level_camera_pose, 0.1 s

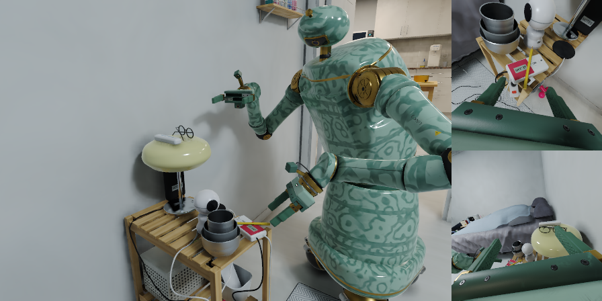R 9 106 1025, -44 7 -90, -90 0 44, 110. L 129 407 734, -73 68 6, 9 1 100, 83. Camera 965, -1 28 96, 100 3 0
R502526506456507410410500544110 L532602433427568506509501600083

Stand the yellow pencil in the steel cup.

L530605433427568506509501600052
